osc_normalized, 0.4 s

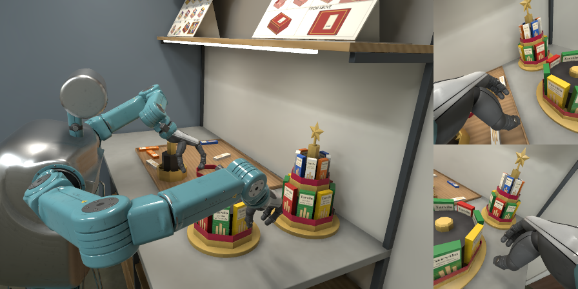R 608 -298 124, -7 34 -94, 96 28 3, 34, tips 15 22 125, 21 71 126, 4 72 126. L 488 22 148, 12 -31 -94, -95 -32 -1, 52, tips 15 -13 124, 21 -81 125, 4 -81 125. Base. Camera 326 -961 568, 23 92 -32, 97 -23 3

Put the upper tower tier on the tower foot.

[0.000, 0.000, 0.000, 0.000, 0.000, 0.000, 0.28, 0.000, 0.000, 0.000, 0.000, 0.000, 0.000, 0.000, 0.000, 0.000, -0.058, 0.502, 0.192, -0.022, 0.039, -0.437, -0.14, 0.000, 0.000, 0.000, 0.000, 0.000, 0.000, 0.000, -0.006, 0.001, 0.000, 0.000, 0.000]
